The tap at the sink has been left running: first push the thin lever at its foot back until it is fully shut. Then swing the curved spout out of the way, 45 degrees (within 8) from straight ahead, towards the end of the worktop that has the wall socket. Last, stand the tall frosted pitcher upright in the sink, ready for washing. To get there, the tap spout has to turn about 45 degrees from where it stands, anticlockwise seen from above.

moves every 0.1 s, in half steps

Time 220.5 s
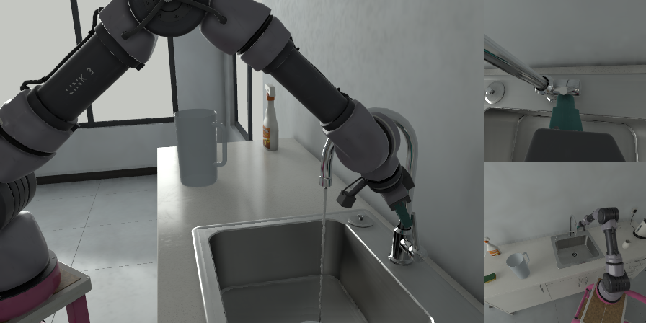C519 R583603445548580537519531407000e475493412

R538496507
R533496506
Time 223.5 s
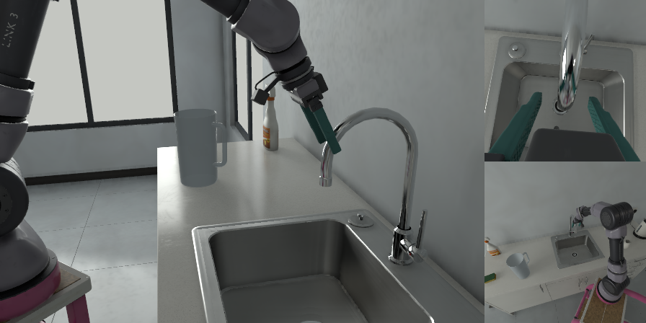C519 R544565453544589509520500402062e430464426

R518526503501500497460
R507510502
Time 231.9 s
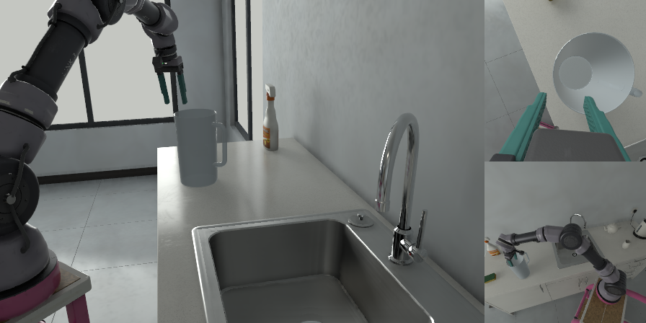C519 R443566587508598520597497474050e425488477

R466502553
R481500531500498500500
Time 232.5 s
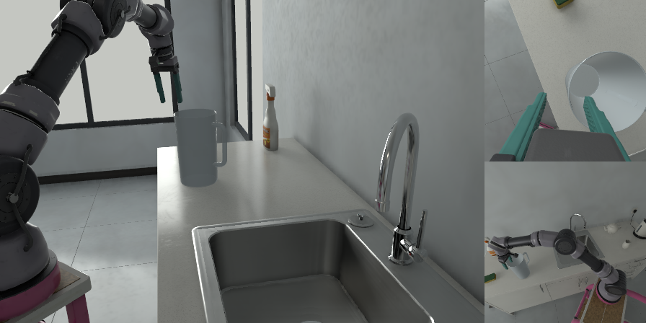C519 R440567594508598520597497476050e423495485

R499498498
R499506498
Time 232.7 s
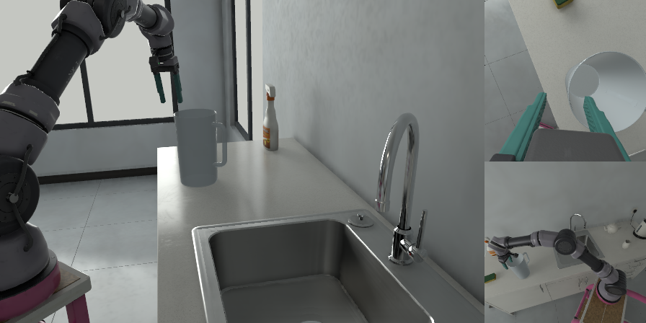C519 R440567593508598520597497476050e423495485

R500516500
R503530503
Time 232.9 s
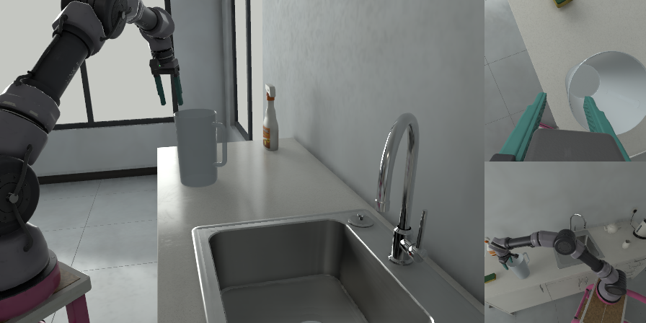C519 R440570594508598520597497476050e423495485

R504542507
R504550507e515522514
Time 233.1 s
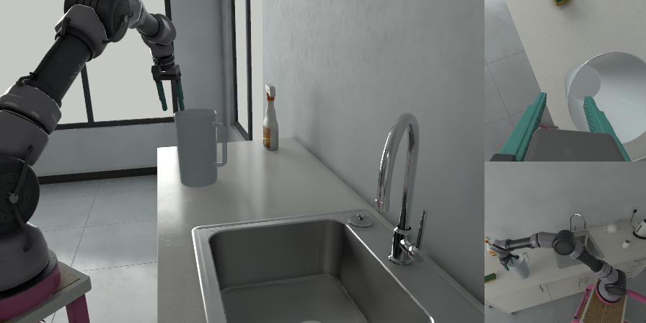C519 R441575595508598520597497476050e424497486

R504552507
R507550508
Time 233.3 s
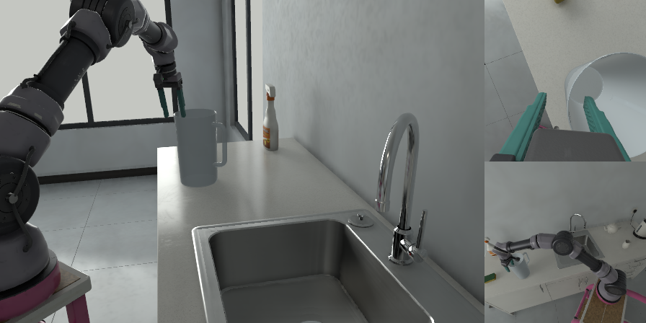C519 R441581596508598520597497476050e426499488

R506546506
R504536505
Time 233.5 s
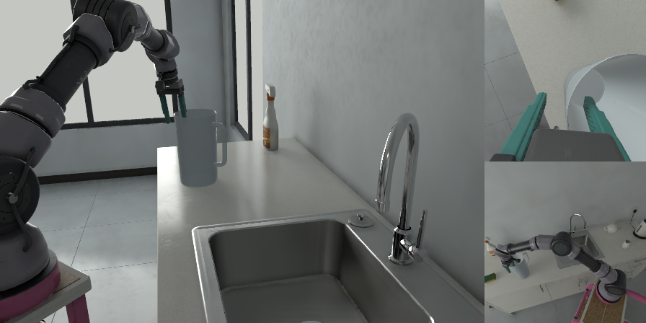C519 R442586597508598520597497476050e426502490

R503522501
R500510500
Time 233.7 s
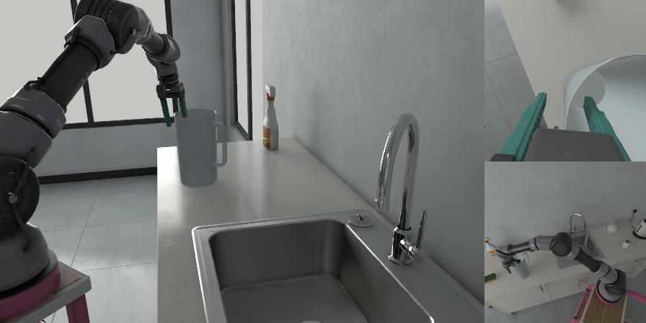C519 R443588597508598520597497476050e427503490

R499500498
hold
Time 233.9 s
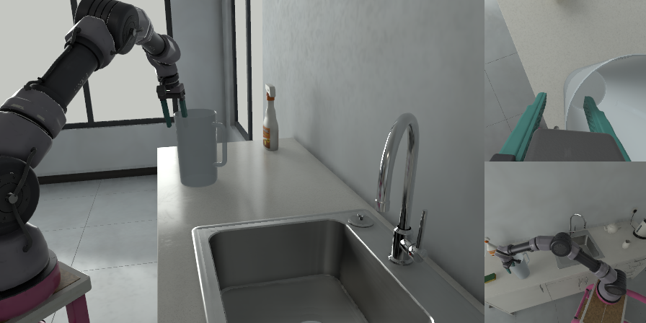C519 R443589597508598520597497476050e427503491

R499496498500500500460
R499496498500500500460
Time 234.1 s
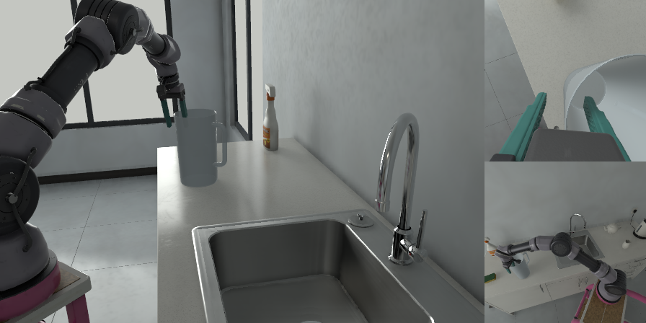C519 R443588597508598520597497476050e427503491

R497496499500500500460
R497496497
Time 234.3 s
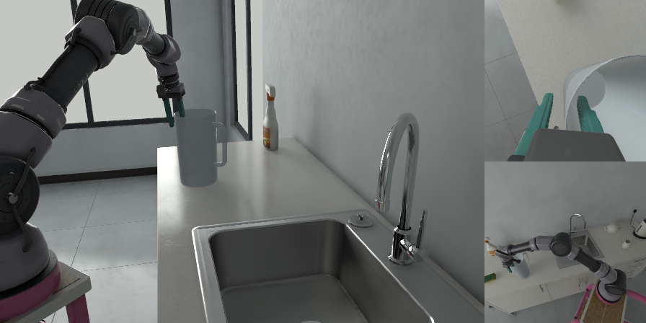C519 R443588597508598520597497476017e427503491

R497498497500500500468
hold
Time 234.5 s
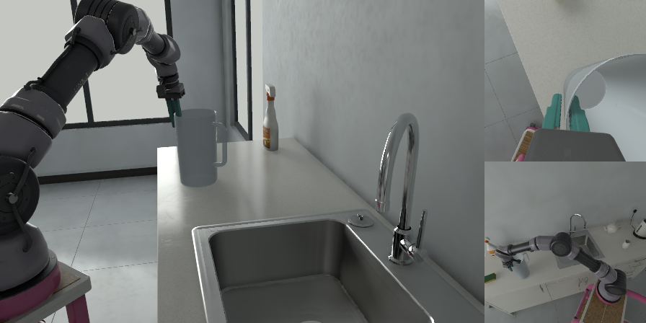C519 R442588597507598520597497476010e427503490

hold
R499496498
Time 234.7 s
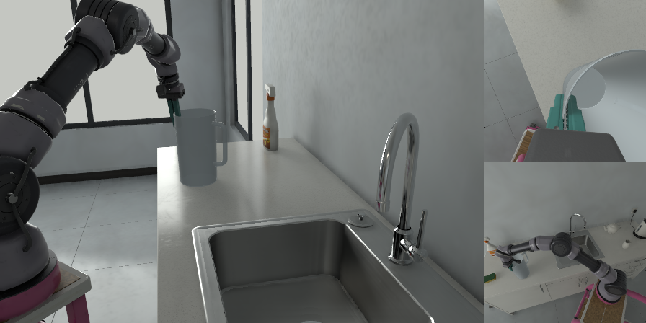C519 R442588597507598520597497476003e427503490

hold
hold
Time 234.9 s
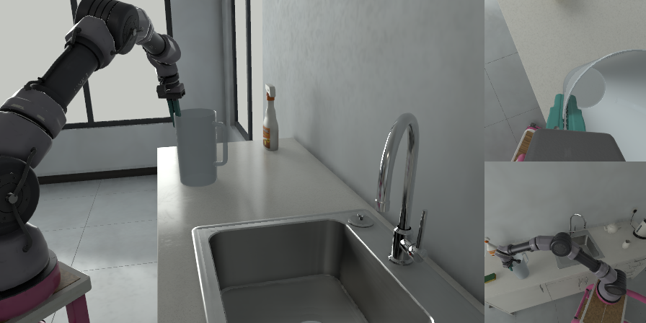C519 R443588597507598520597498476003e427503490

hold
hold
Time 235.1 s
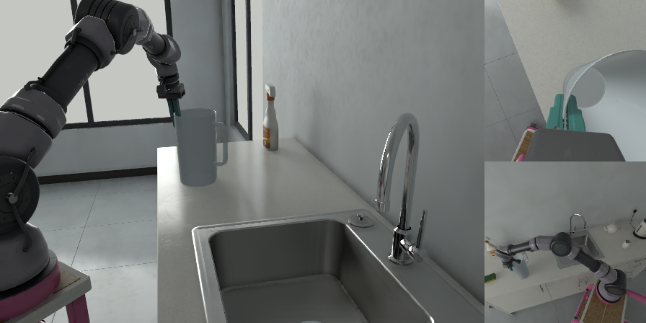C519 R443588597507598520597498476003e427503490

hold
hold
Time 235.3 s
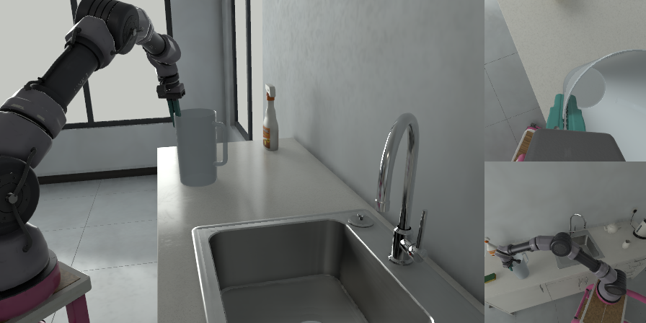C519 R443588597507598520597498476003e427503490

R499496498
hold
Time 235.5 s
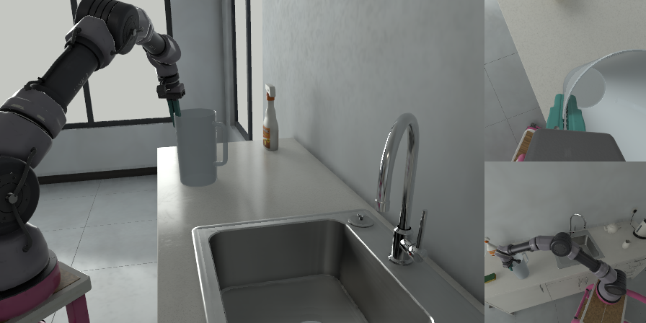C519 R443588597507598520597498476003e427503490

hold
R499488498
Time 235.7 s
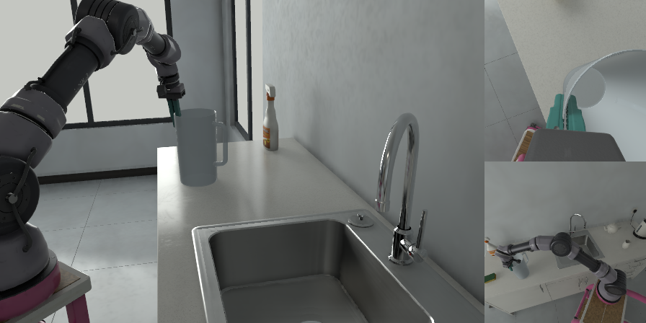C519 R443588597507598520597498476003e427503490

R499478498
R499462496
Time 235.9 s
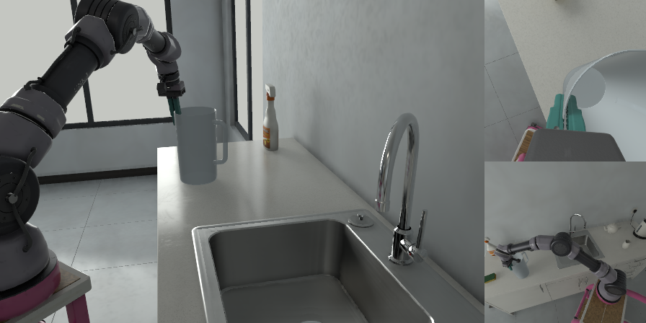C519 R443586597507598520597498476003e427503490

R499454496
R499458498
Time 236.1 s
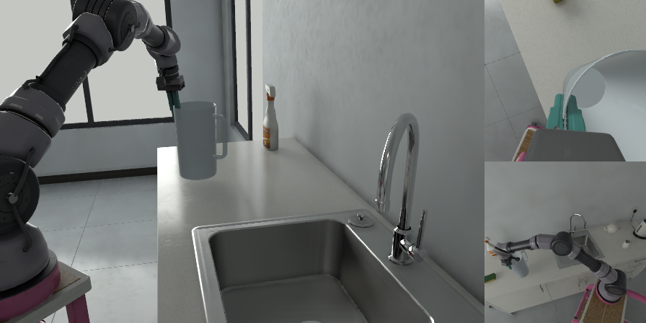C519 R443581597507598520597498476003e426501489

R500472500
R497484499499500498500
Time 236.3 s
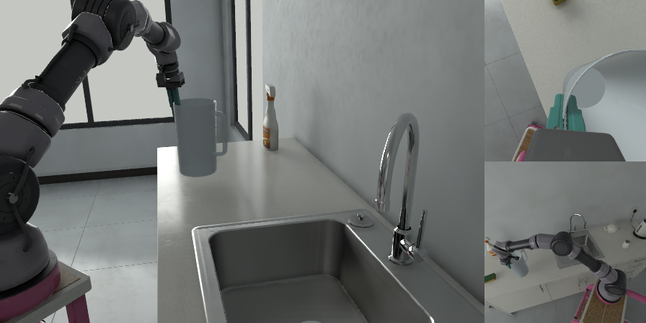C519 R443579597507598520597498476003e426501489

hold
hold
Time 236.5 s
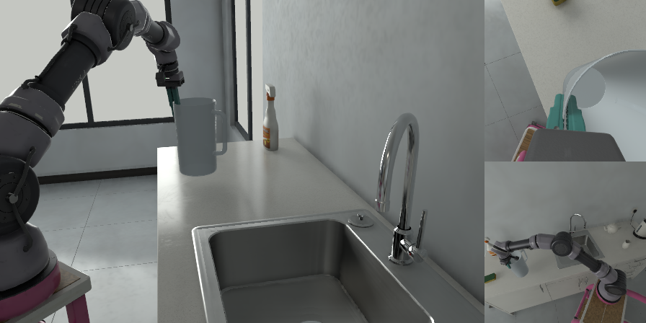C519 R443579597507598519597498476003e426501489

hold
R506496486499502498500
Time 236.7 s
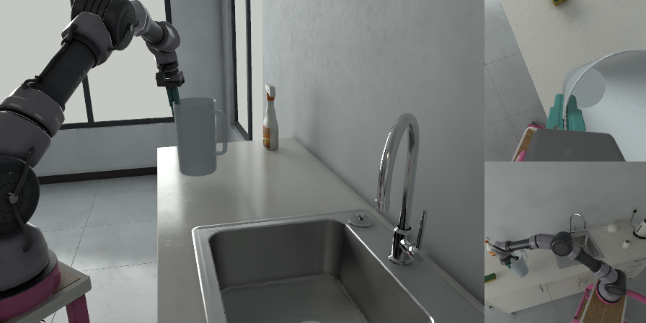C519 R443579597507598519597498476003e426501489

R514496472499504498500
R528494451501506497500
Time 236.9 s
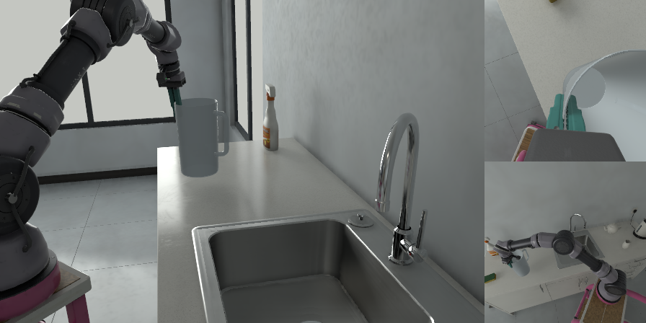C519 R445579593508598519596497474003e426499487

R539496431499508498500
R548494413499512498500
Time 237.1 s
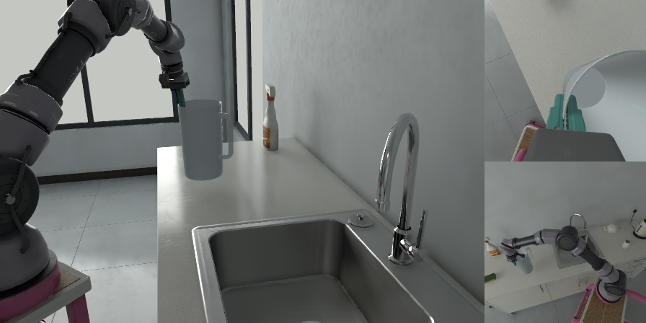C519 R450579585509598519596497470003e428494482

R552496406499512498500
R553494403500512500500
